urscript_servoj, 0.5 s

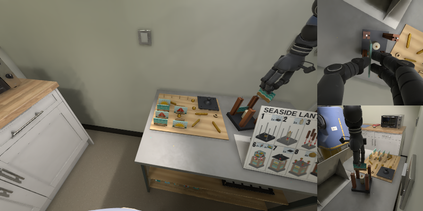R joints 129 40 -128 93 -76 31 18, 809 -350 244, -2 6 -100, -47 88 7, 0, tips 0 -12 176, 15 10 178, -15 10 178. Torso joints 590. Base. Camera 135 19 612, 70 24 -68, 32 -95 -1
servoj([2.2494, 0.7063, -2.2373, 1.6224, -1.3272, 0.5418, 0.3211])
rq_move(255)
set_thumb([0.000, -0.012, 0.176])
set_index([0.015, 0.010, 0.178])
set_middle([-0.015, 0.010, 0.178])
set_torso([0.590])
set_base([0.000, 0.000, 0.0000])

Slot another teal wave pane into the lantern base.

servoj([2.2340, 0.7229, -2.2405, 1.6270, -1.3198, 0.5146, 0.3437])
set_thumb([0.000, 0.000, 0.170])
set_index([0.015, 0.001, 0.174])
set_middle([-0.015, 0.001, 0.174])
set_base([0.000, 0.000, -0.0004])
